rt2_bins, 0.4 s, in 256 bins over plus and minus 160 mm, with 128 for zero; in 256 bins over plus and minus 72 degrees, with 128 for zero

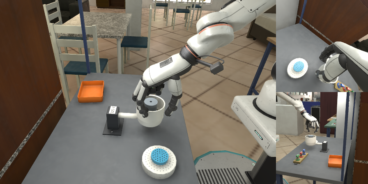R 588 101 170, 0 1 -100, 99 -12 0, 53, tips 22 30 176, 33 105 178, 9 104 178, -14 57 94, -30 56 85. Base. Camera 700 584 563, -8 -83 -55, -100 8 3

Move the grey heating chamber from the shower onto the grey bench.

0 132 71 132 128 128 127 161 127 122 130 128 129 129 128 130 129 128 128 130 128 128 129 128 128 128
